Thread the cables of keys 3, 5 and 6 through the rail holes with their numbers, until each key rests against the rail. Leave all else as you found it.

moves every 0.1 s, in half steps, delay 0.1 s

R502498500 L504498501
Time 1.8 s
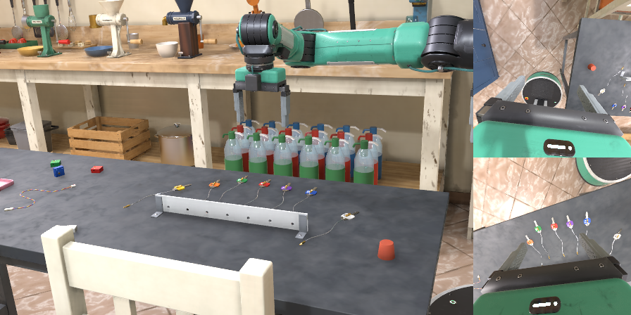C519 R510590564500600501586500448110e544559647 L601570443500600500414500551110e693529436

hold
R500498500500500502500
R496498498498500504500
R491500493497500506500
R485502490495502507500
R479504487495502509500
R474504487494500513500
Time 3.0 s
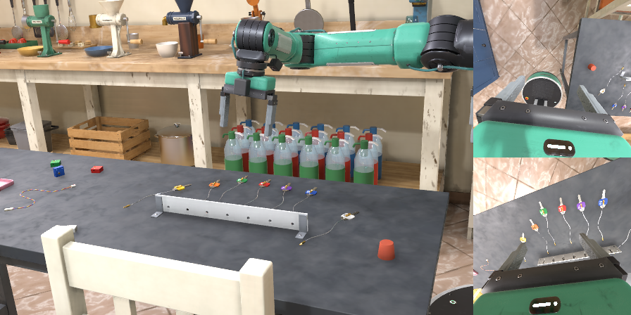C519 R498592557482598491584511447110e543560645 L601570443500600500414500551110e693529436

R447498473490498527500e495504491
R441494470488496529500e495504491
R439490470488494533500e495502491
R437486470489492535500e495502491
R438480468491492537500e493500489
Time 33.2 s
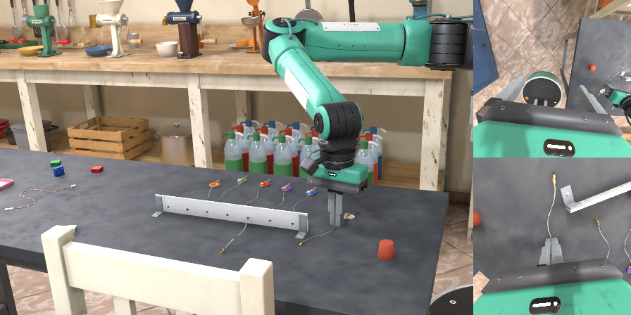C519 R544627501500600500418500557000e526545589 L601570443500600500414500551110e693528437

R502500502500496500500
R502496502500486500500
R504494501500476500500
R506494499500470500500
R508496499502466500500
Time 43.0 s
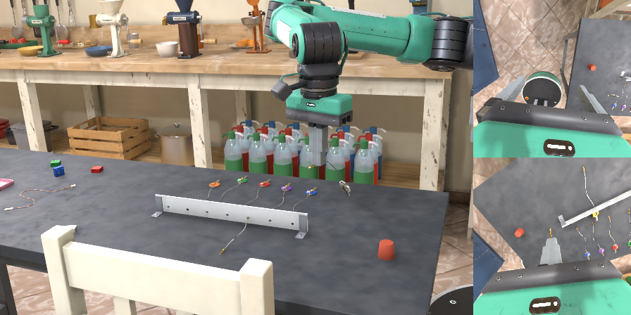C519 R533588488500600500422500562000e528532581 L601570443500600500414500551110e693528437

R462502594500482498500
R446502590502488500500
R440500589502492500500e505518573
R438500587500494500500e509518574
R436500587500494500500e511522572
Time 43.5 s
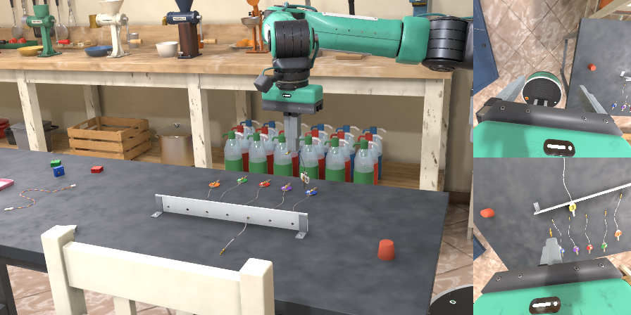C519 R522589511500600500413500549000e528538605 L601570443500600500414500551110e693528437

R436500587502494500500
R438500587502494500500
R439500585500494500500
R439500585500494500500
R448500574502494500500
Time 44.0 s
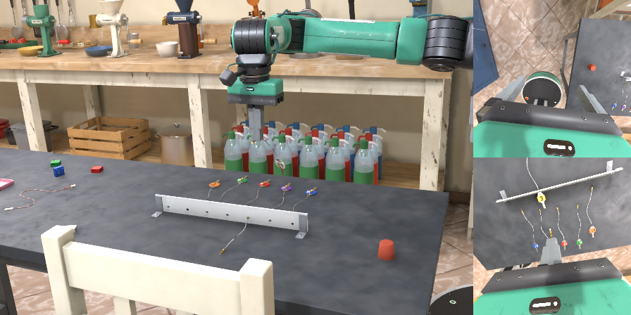C519 R503590536500600499410500543000e533546626 L601570443500600500414500551110e693528437

R461498555502496500500
R478498533
R492498515500498500500
hold
hold
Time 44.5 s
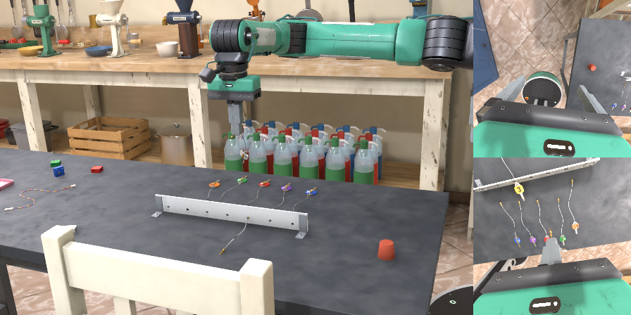C519 R495590546500600500409500541000e534548630 L601570443500600500414500551110e693528437

hold
hold
hold
hold
hold
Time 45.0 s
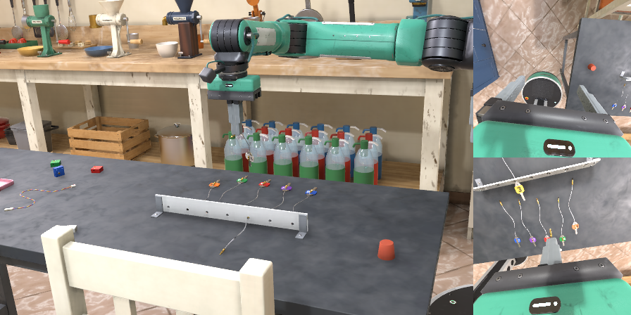C519 R495590546500600500409500540000e534548630 L601570443500600500414500551110e693528437

hold
hold
hold
hold
hold
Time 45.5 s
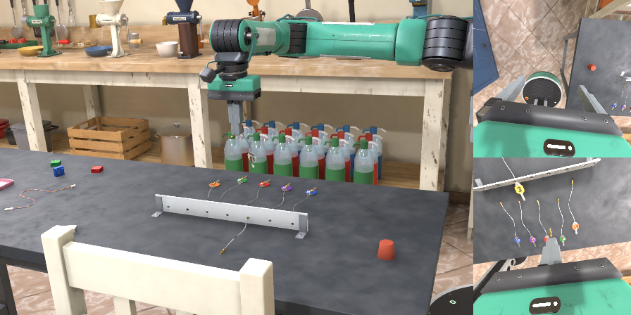C519 R495590546500600500409500540000e534548630 L601570443500600500414500551110e693528437

hold
hold
R499510492
R496524483
R489538474
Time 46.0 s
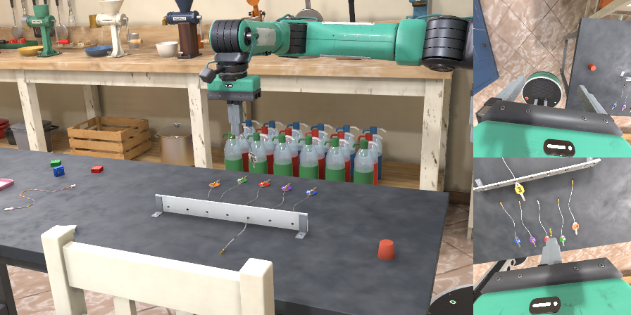C519 R495591546500600500409500540000e534548630 L601570444500600500414500551110e693528437

R484546466
R476554455500496502500e483484447
R471558446500492502500
R470560448500492502500
R473564458500494500500
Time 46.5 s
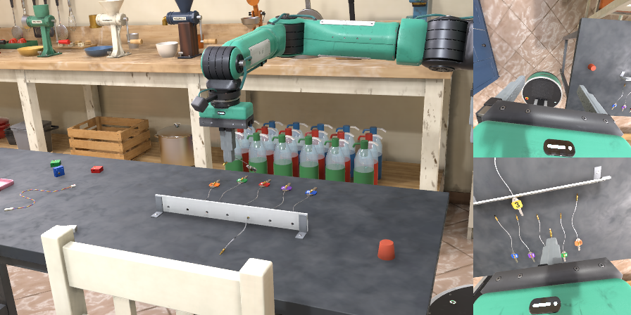C519 R488606534500600500407500537000e529545616 L601570443500600500414500551110e693528437

R476566471498494500500
R481562477498494502500
R486552484500494502500
R489536489
R495520495
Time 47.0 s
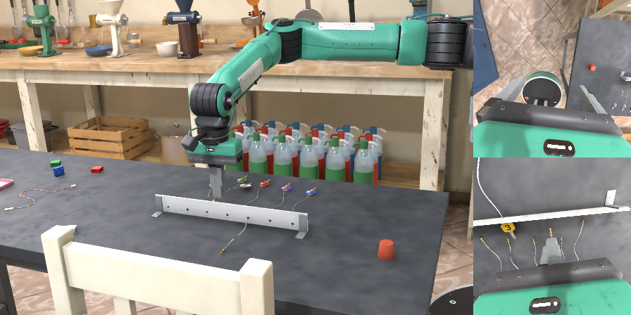C519 R483621527500600500405500533000e527547607 L601570444500600500414500551110e693528437

hold
hold
hold
hold
R499496494500498500500
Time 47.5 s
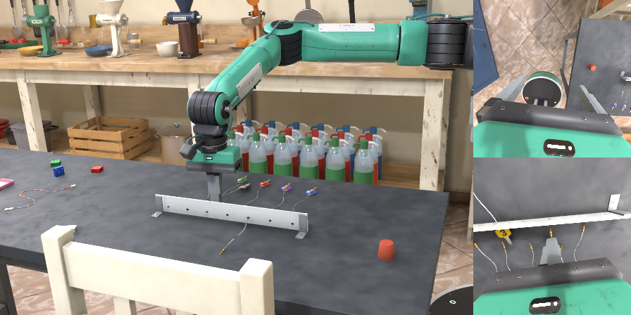C519 R482624526500600500405500532000e527548606 L601570443500600500414500551110e693528437

R496494487500496500500
R496494485
R497496490
R499496490
R499496490
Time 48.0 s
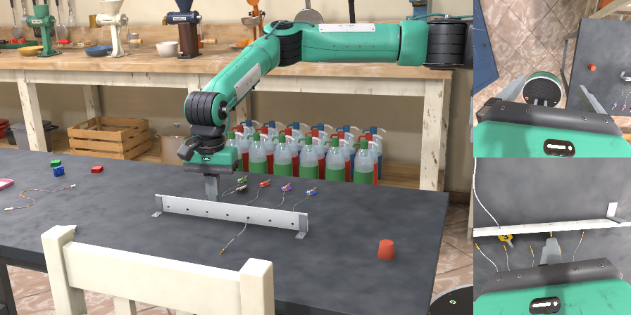C519 R480624524500600501405500530000e527548602 L601570443500600500414500551110e693528437

R499496492
R499498496
R500498498
hold
hold
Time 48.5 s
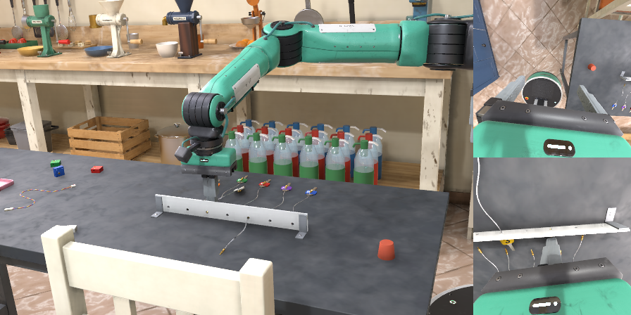C519 R480624522500600500405500531000e526548600 L601570443500600500414500551110e693528437

R502496498
R501498494
R499498492
R497498490
R497496490
R499496492
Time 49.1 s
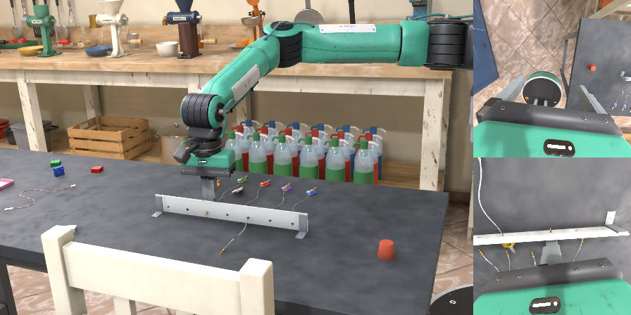C519 R479624519500600500405500530000e526548597 L601570443500600500414500551110e693528437

R501496496
hold
hold
hold
hold
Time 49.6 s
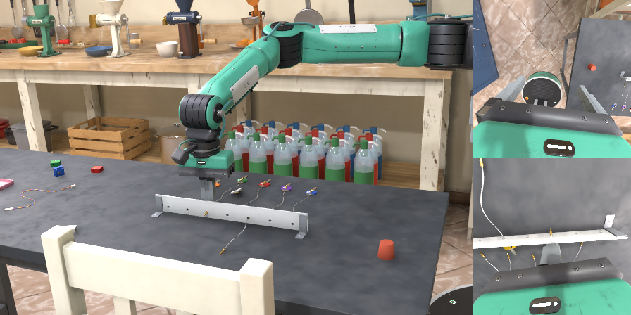C519 R478624519500600500405500530000e526548597 L601570443500600500414500551110e693528437

hold
hold
R502496500500500500516
hold
hold
hold
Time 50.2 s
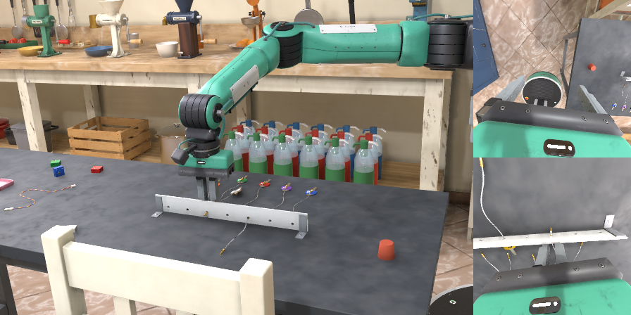C519 R478623519500600500405500530016e526548596 L601570443500600500414500551110e693528437

R504490502
R505466507e501488504
R505444509498504500500e503478510
R506438503500508500500
R501446492500510500500
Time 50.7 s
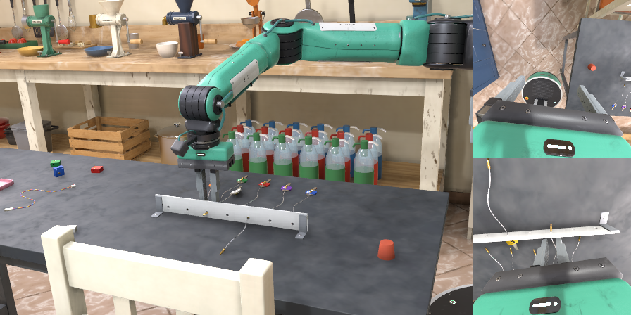C519 R479618519500600500405500531016e526545598 L601570443500600500414500551110e693528437

R492464471500512500500
R485486458500512500500
R485510458
R488528468500504502500
R496546487
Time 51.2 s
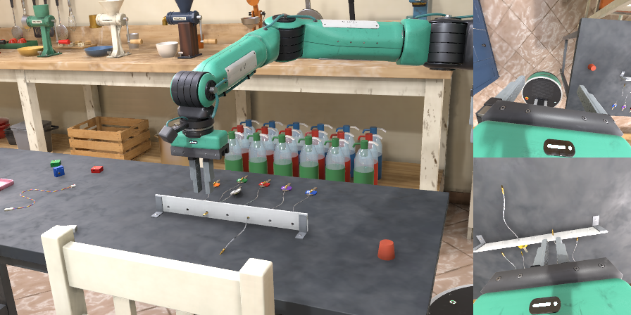C519 R475612511501600500408501540016e526544588 L601570443500600500414500551110e693528437

R502556500
R505552509
R507538511
R505518507
hold
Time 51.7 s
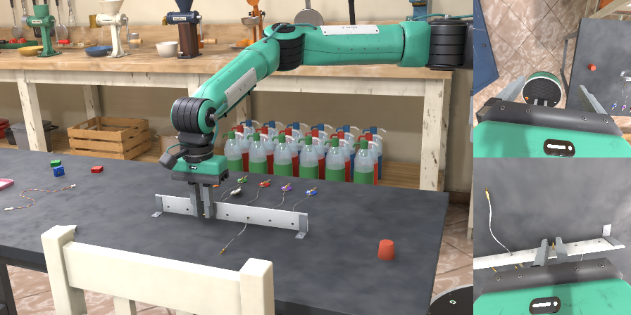C519 R475625512500600500409500541016e526548588 L601570443500600500414500551110e693528437

hold
R504496501500500500484
hold
hold
hold
hold
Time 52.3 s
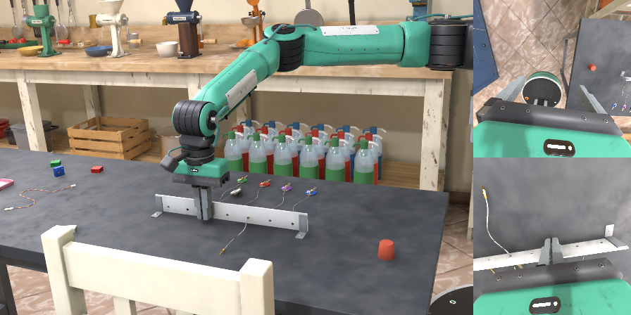C519 R476625512500600500409500540003e526548588 L601570443500600500414500551110e693528437

R496496487496500501500
R486496468491500505500
R477496445485500508500
R473496430479500509500
R470498423476500511500
